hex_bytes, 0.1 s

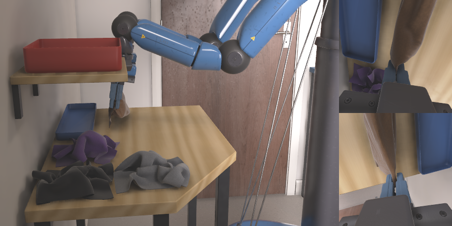R -182 307 1478, -16 99 -2, -98 -17 -12, 8. L -164 307 1224, -16 99 -2, 98 17 12, 6. Base. Camera 402, 0 27 96, 100 0 0

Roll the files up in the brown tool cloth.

7F584D80C7EF8027E3E9480D7F2801800800800F41800800800
